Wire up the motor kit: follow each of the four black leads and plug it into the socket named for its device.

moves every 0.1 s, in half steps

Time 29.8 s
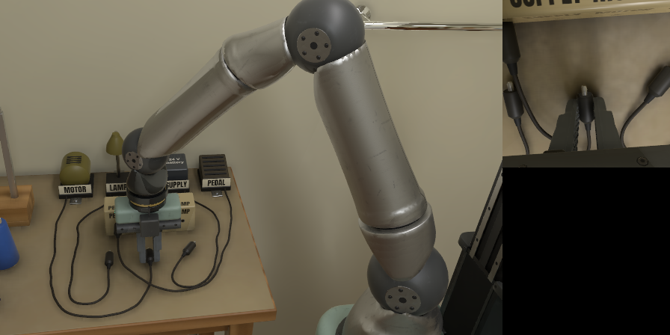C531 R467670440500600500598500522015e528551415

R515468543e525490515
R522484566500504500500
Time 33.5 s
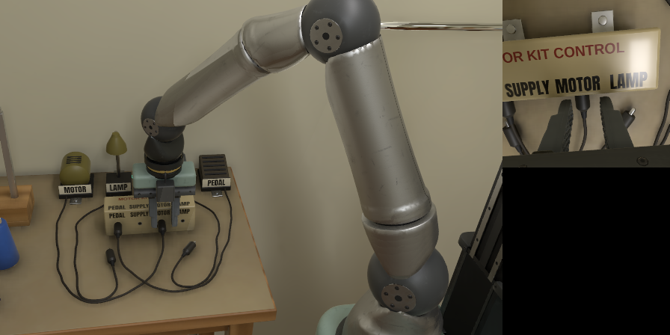C531 R472663456499600504598500520028e534548418

R560486459496506498500
R557502462494508500503
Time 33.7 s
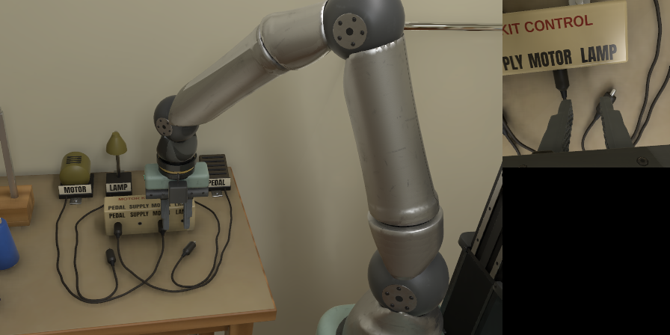C531 R479661451499600503598500517028e540546414

R544508471494506500500
R528508483496506498500
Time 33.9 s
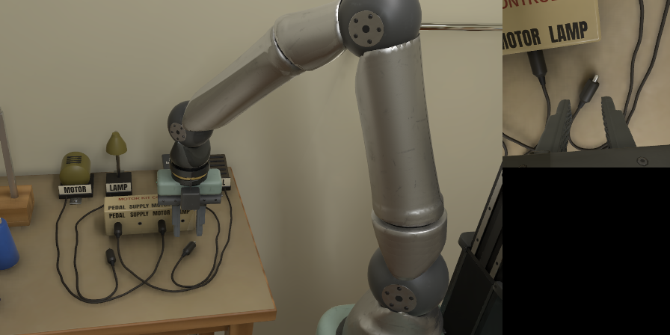C531 R484662448499600501599501515031e544544413

R512506492
hold
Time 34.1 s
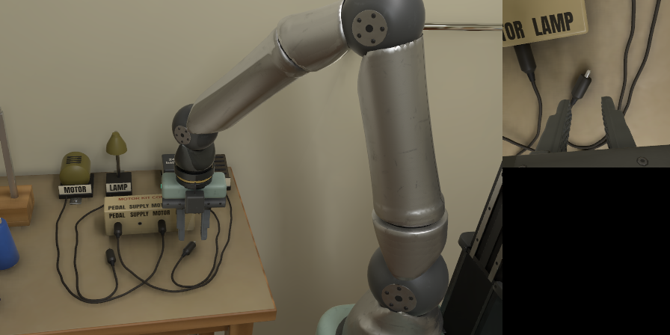C531 R486663447500600500599500513031e544544412

hold
R500500500
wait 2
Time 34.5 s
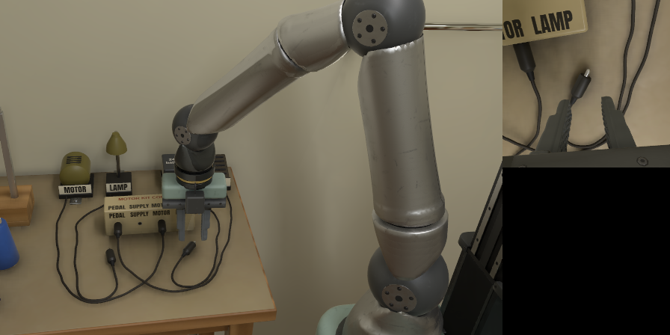C531 R486663447500600500599500513031e544544412

R496502504500520500500
R493506507500542500500
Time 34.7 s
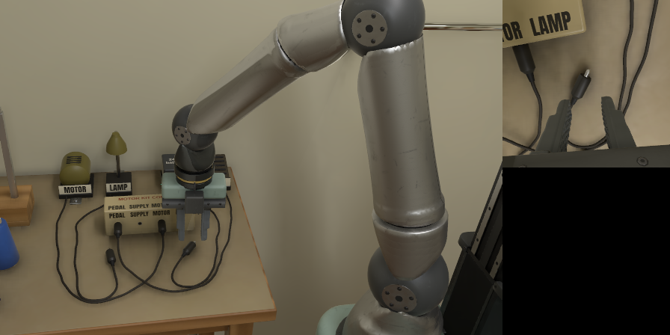C531 R486663447500600500599500511031e544544412

R491516508500554500500
R493526507500558500500
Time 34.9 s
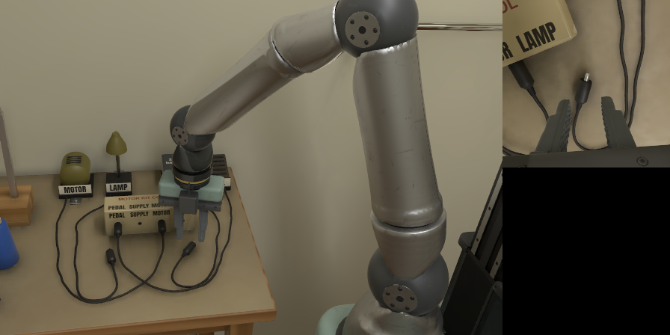C531 R485664448500600500599500487031e542545413

R496530504500550500500
R499528501500536500500
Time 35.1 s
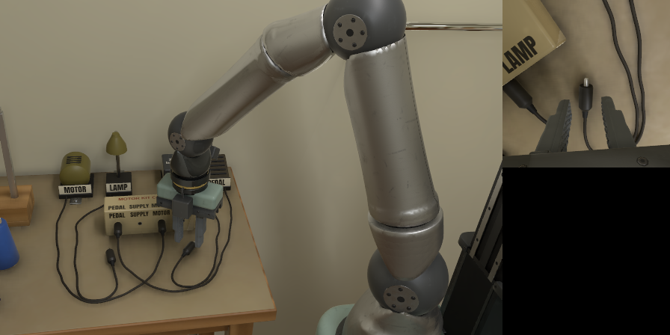C531 R484668449500600500595500467031e539546414

R500526500500520500500
R500520500
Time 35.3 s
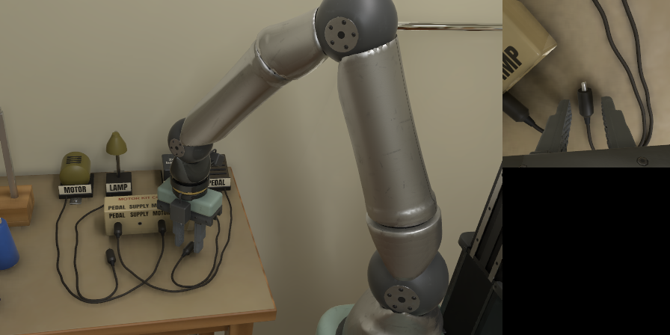C531 R484671449500600500591500459031e536547414

R500512500
R500508500501500501470
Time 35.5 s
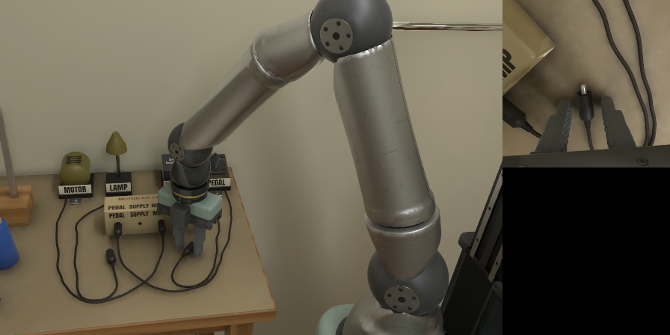C531 R484672449500600500591500459031e535547415

hold
hold
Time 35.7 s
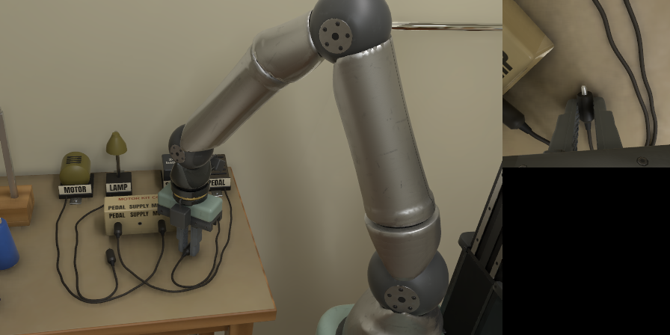C531 R484673449500600500591500459015e535547415

hold
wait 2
R500486500
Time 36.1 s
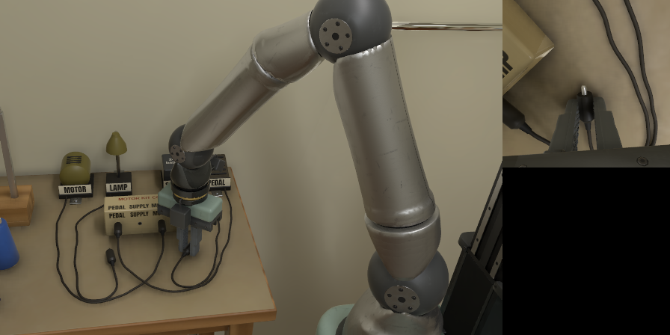C531 R484673449500600500591500459015e535547415

R496470501500496500500
R477452502500480500500
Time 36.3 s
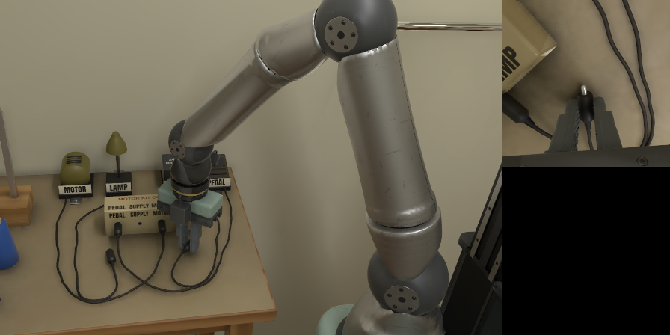C531 R484669449500600500592501460015e537546414

R456446502499464499500
R432464503499452499500
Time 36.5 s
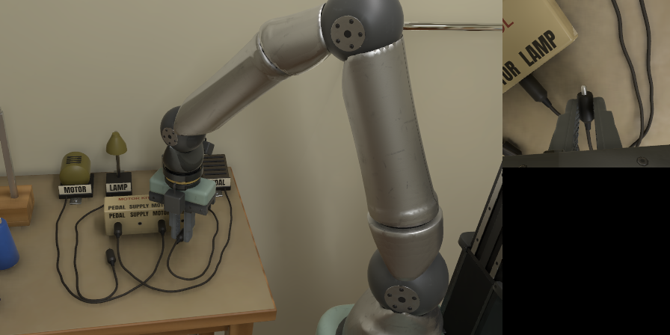C531 R479663449500600500596500473015e538546413

R416492503500444500500
R419514506500444500500e449528530
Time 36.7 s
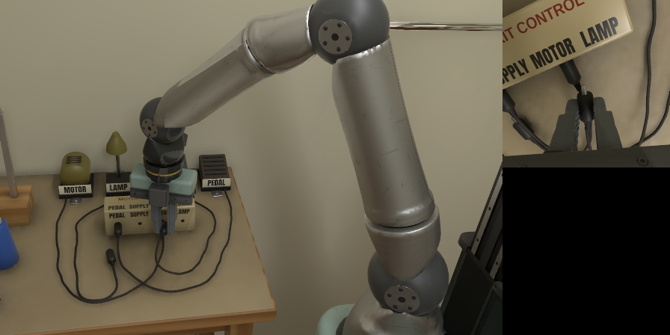C531 R470662449500600500600500494015e533548415

R437522508500452500500
R463526510499468501500
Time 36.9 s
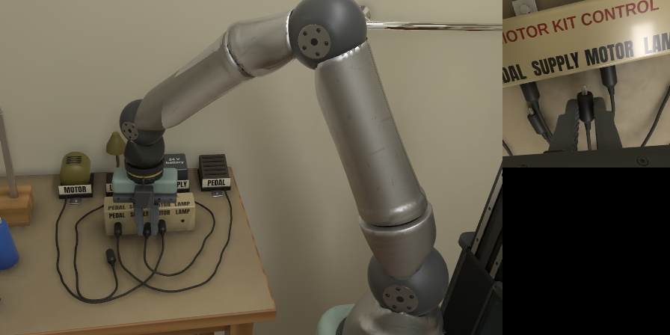C531 R464664450501600500600499509015e528552419

R483522505500484503500
R496512504
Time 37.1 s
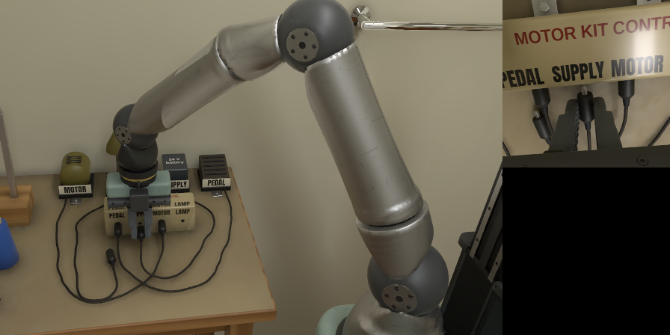C531 R461667451500600500598500519015e525553420

R499504501
hold
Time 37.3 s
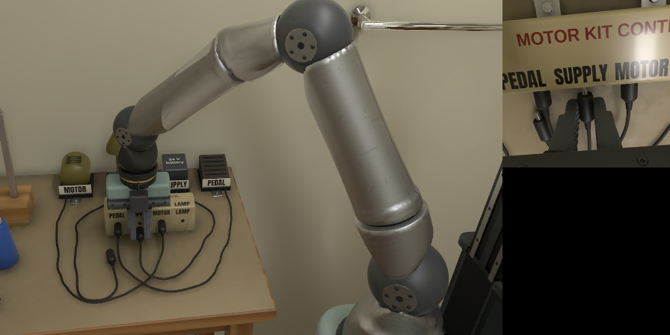C531 R460667451500600500598500520015e525553420

hold
R500500503
R500502508
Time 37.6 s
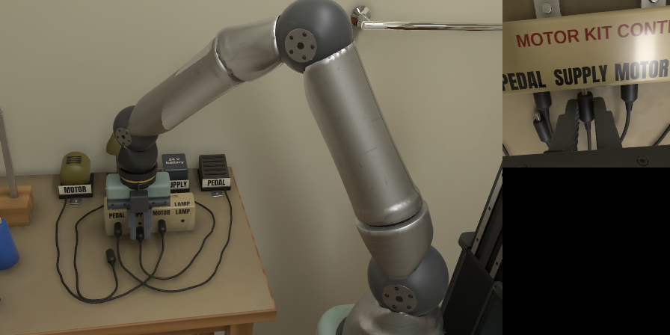C531 R460667452500600500598500520015e525553421

R499502511
R498500513
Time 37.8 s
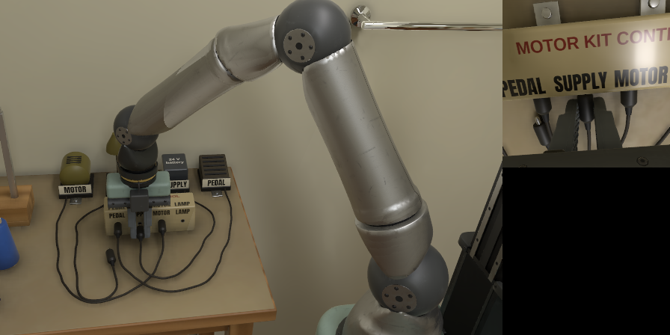C531 R460668453500600500598500520015e525554421

R496500517
R496500520
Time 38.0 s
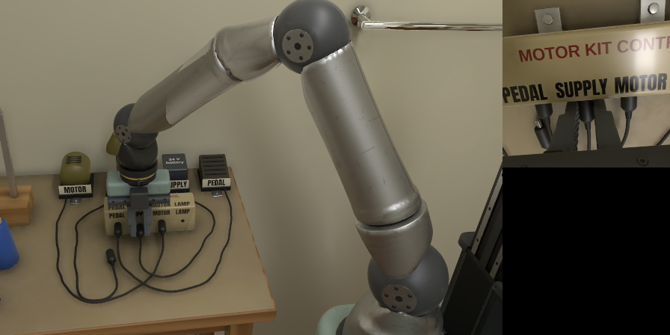C531 R460668454500600500598500520015e524554422

R496500522
R495502527
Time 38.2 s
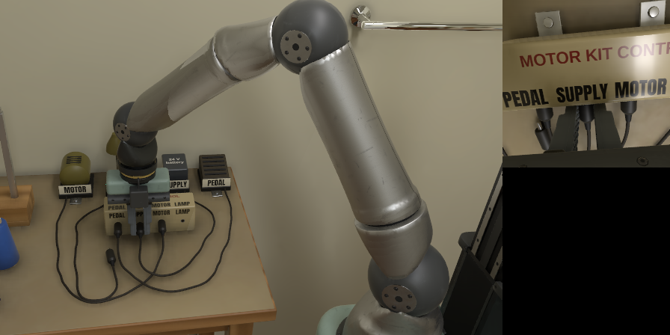C531 R460667455500600499598500520015e524555423

R494502529
R493502528
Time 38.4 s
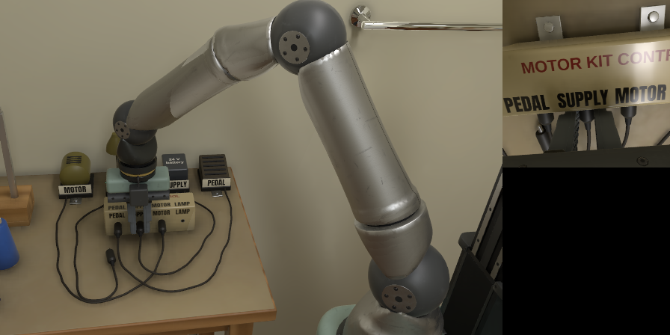C531 R460667456500600498598500520015e524555423

R497502514
R498502507
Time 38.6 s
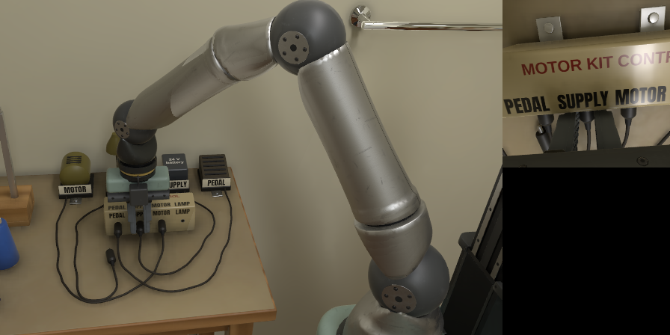C531 R460668456500600498598500520015e524555423

R500502500
R501500499503500500500
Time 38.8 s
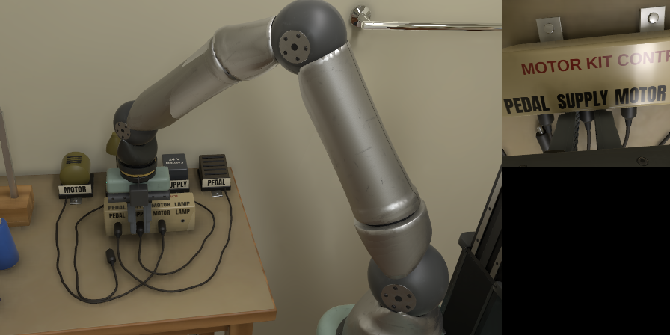C531 R460668456500600499598500519015e524555423

R501500499
hold
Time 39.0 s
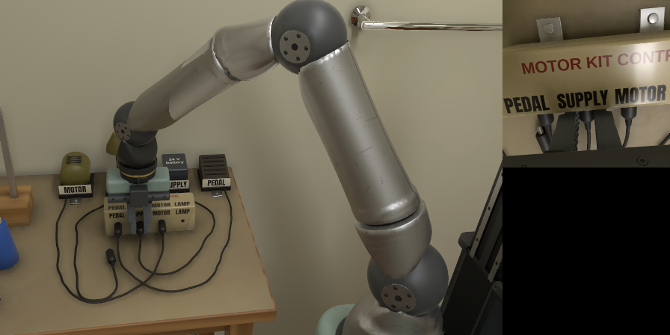C531 R460668456500600500598500520015e524555422

hold
R501500499500500500513
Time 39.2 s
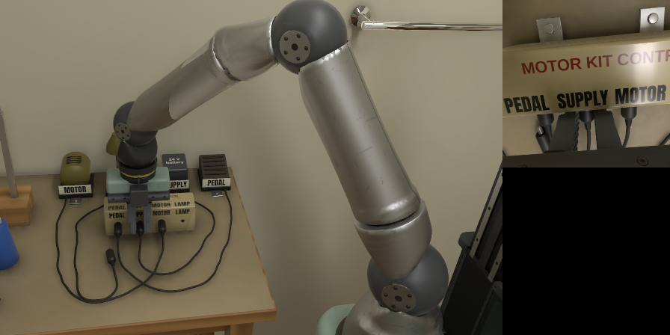C531 R460668456500600500598500520015e524555422

hold
hold
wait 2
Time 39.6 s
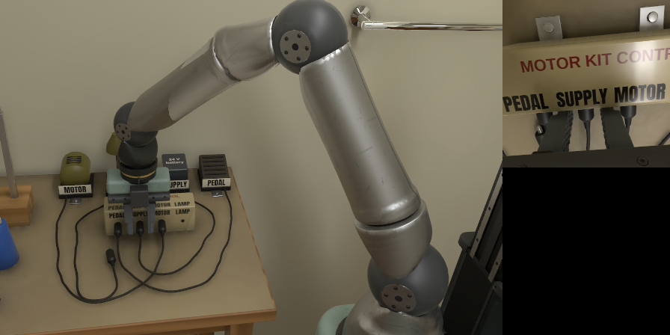C531 R460668456500600500598500520028e524555422

hold
R499486499
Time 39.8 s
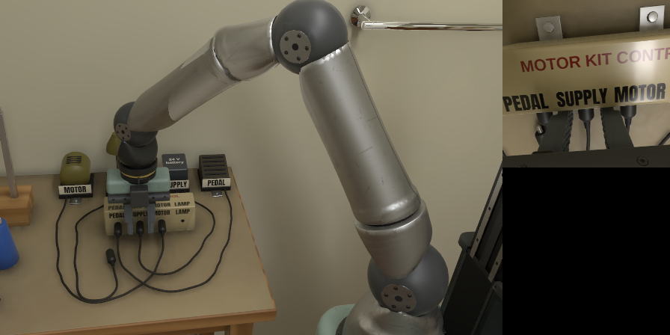C531 R460667455500600500598500520028e524555422

R496472496
R480468475
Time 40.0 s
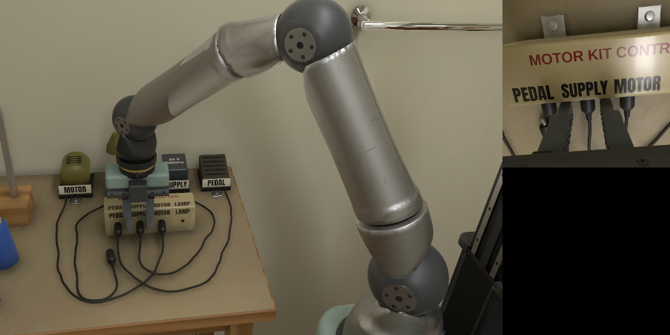C531 R459664455500600500598500520028e525554421

R462474453500502500497
R454488444
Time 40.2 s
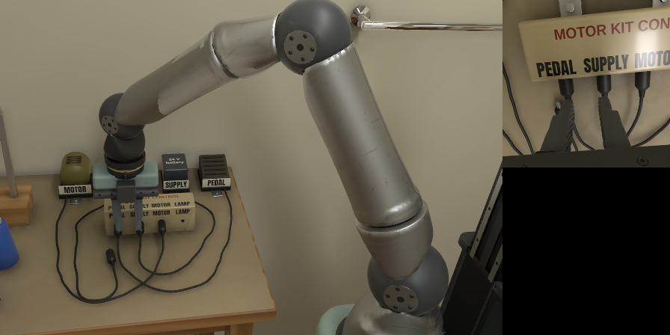C531 R454661448500600500598500519025e525553419

R457502447500502500500
R468508459
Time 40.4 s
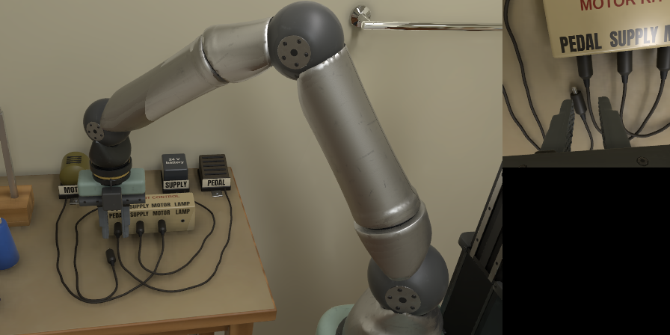C531 R450662443500600500598500518025e522554417

R479506474500502500500
R491504490
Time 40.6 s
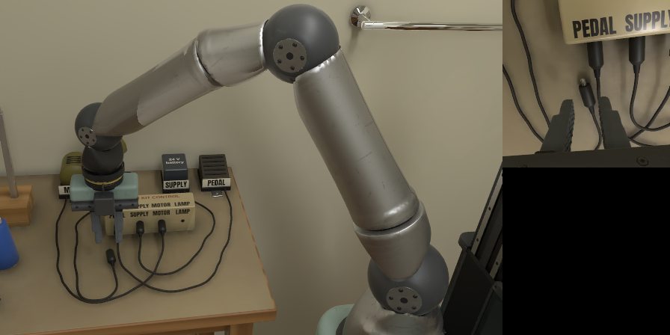C531 R448662441500600500598500518025e520555416

hold
hold
hold
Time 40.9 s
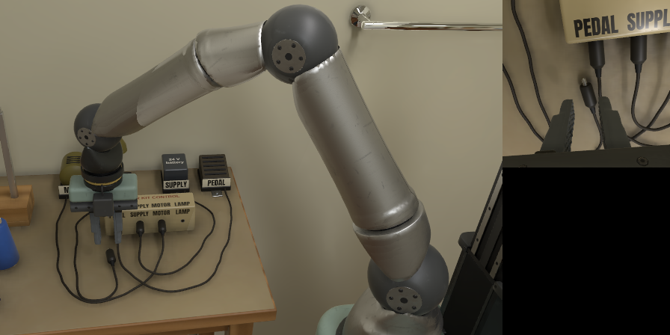C531 R448662441500600500598500517025e520555416

R489512491500480500500
R481524485500462500500
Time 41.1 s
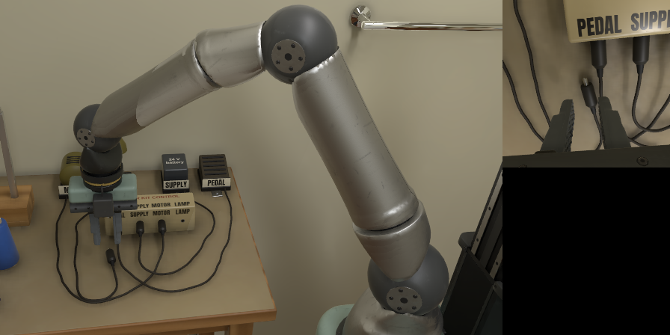C531 R447663440500600500597500523025e519556416

R485530489500470500500
R496526498
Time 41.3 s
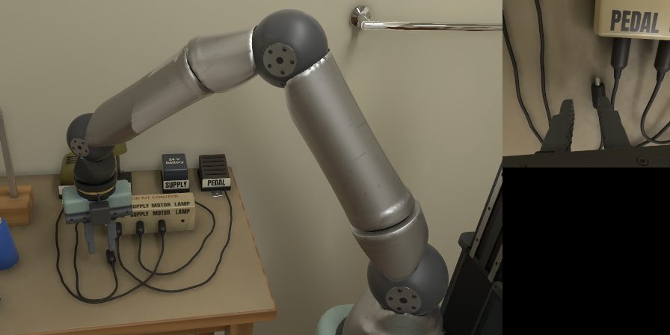C531 R445666439500600500594500534025e517558417

R511518503
R521508508
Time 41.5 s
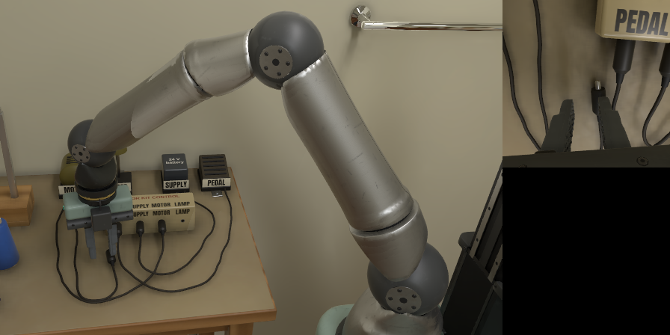C531 R445669439500600500593500536025e517558418

R517510506
R506520500
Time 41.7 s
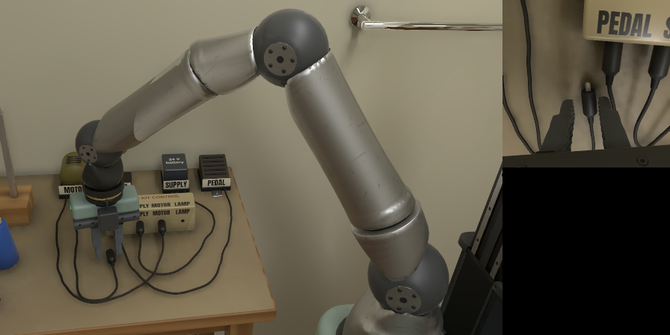C531 R448669440500600500593500536024e517557418

R503520497
R503512497500500500476
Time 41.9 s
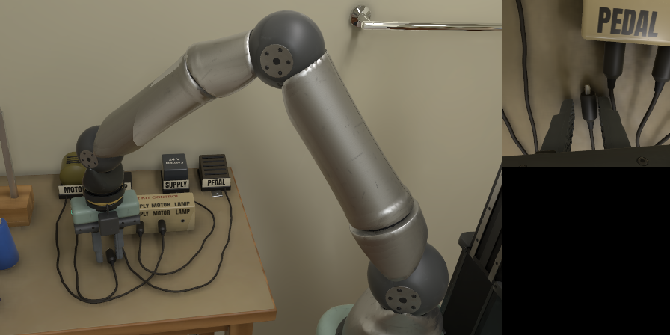C531 R448672440500600500593500536024e517558418

R501506499
hold
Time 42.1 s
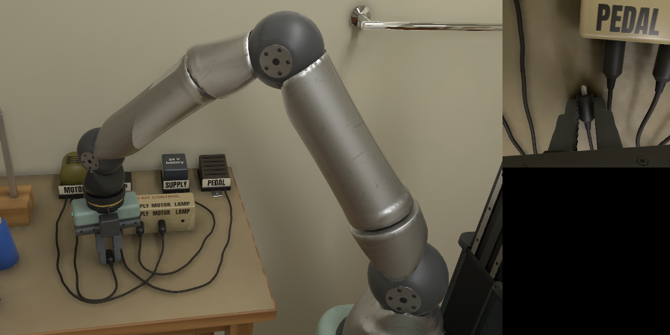C531 R448673440500600500593500536015e516558418

hold
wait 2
R500486500
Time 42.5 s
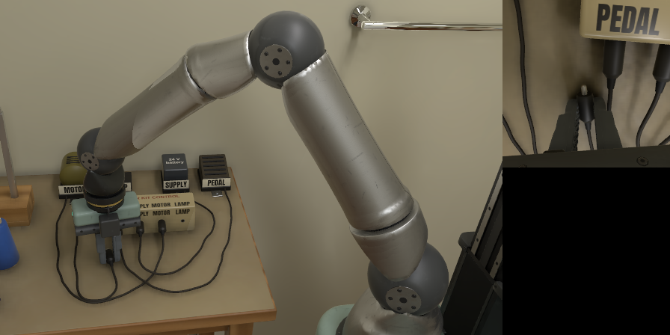C531 R448673439500600500593500536015e516558418

R504468502
R520448507500504500500
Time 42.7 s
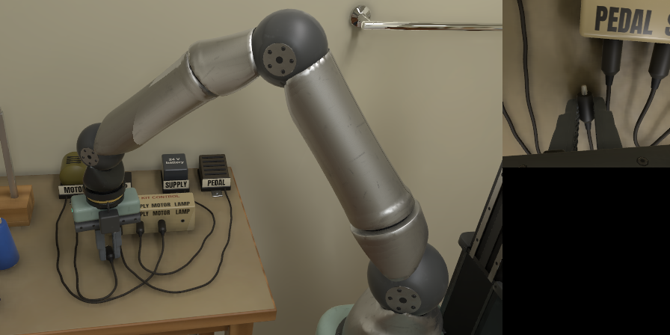C531 R449669440500600500593500536015e518557417

R539442516500506500500
R567460528499508499500
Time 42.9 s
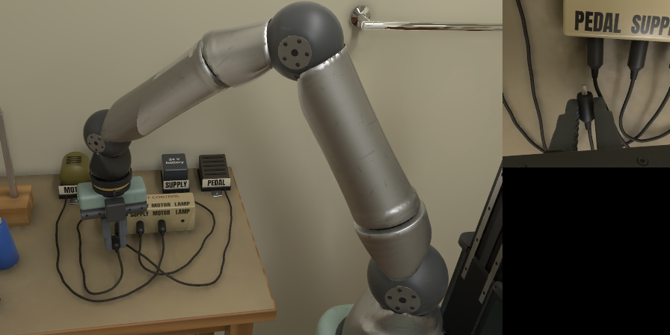C531 R453663441499600500594501534015e524553416

R586488538499512499500e558472507
R592502541500514500500
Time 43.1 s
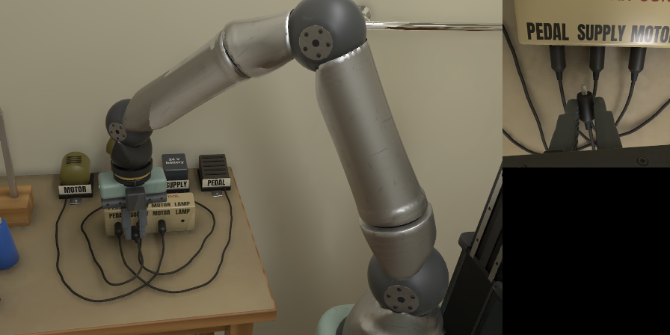C531 R462661445500600500596500530015e530550417

R592504541501514499500
R578514537500512497500
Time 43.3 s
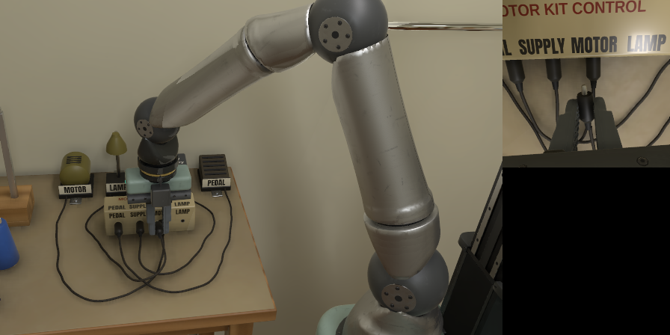C531 R470662449499600500597501526015e536548417

R559524532499508499500
R536526524500506500500
